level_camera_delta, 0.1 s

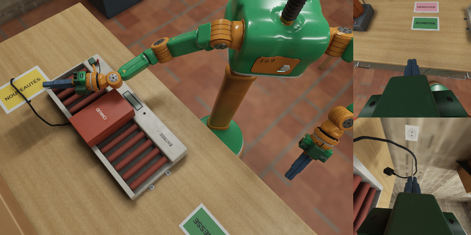R -419 725 463, -99 0 -12, 1 -100 -1, 1. L 386 762 169, -39 76 -52, -79 1 61, 0. Camera 892, 3 90 43, 100 -4 0

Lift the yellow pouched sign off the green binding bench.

R506488502495502504499 L500500500500500500505
